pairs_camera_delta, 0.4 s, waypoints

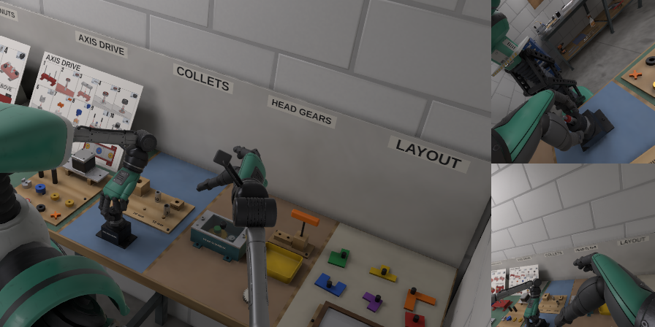R -49 11 1152, -62 2 78, 62 -60 51, 96, tips 15 -12 123, 21 106 124, 4 106 125, -13 107 122, -28 104 102. L -365 135 1598, -10 81 57, 56 -43 71, 32, tips 15 -22 125, 24 -69 126, 6 -68 125, -10 -43 56, -22 -42 51. Base. Camera 1148, 10 -82 -57

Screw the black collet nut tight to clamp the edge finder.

R: position x=-1 y=+0 z=+0 thumb thumb_x=+0 thumb_y=+0 thumb_z=+0 | L: position x=-1 y=+0 z=-1 rotation rx=-0.5 ry=+5.5 rz=+4.4 grip=-15 thumb thumb_x=+3 thumb_y=-15 thumb_z=-3 index index_x=-1 index_y=+8 index_z=-2 middle middle_x=+0 middle_y=+5 middle_z=-2 ring ring_x=+0 ring_y=+0 ring_z=+0 little little_x=+0 little_y=+0 little_z=+0 | base forward=+0 left=+0 turn_left=+0.0
